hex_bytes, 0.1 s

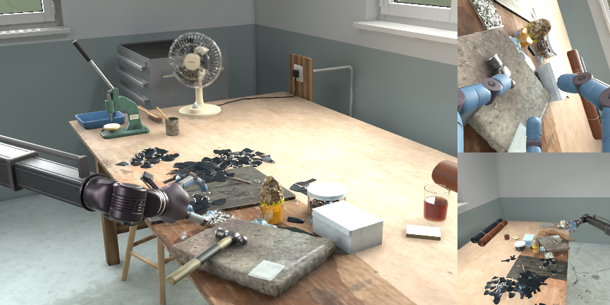R -89 574 1329, 54 36 76, 81 -47 -35, 56, tips 0 -35 146, 31 18 147, -31 18 147. Camera 1520, -1 32 95, 100 3 0

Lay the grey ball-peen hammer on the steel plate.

7997C482E8008008009C8800800800800800800800800800
